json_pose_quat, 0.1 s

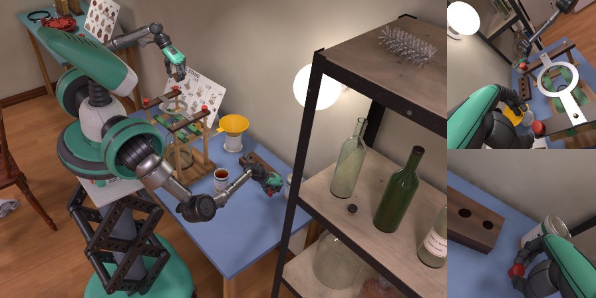R 575 -294 776, 1 0 -100, 98 -22 1, 17, tips 15 32 124, 24 64 125, 6 64 125, -9 41 57, -21 40 52. L 443 243 1146, 0 1 -100, -27 96 1, 36, tips 15 -21 124, 24 -72 125, 7 -73 125, -10 -40 66, -21 -40 59. Base. Camera -300 -1093 2045, 46 60 -66, 80 -60 1
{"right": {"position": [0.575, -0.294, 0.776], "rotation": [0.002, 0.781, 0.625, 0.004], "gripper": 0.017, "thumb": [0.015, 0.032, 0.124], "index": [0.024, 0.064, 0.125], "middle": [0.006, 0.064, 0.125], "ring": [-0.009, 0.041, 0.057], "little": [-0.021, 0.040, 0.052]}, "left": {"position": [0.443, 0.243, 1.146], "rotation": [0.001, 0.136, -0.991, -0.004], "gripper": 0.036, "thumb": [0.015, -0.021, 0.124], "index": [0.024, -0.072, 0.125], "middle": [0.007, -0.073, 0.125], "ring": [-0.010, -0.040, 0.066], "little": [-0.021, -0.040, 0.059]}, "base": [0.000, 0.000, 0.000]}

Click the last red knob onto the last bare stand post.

{"right": {"position": [0.561, -0.280, 0.823], "rotation": [0.008, 0.732, 0.681, 0.005], "gripper": 0.002, "thumb": [0.018, 0.057, 0.114], "index": [0.021, 0.048, 0.120], "middle": [0.006, 0.051, 0.119], "ring": [-0.010, 0.042, 0.056]}, "left": {"thumb": [0.015, -0.020, 0.124]}}
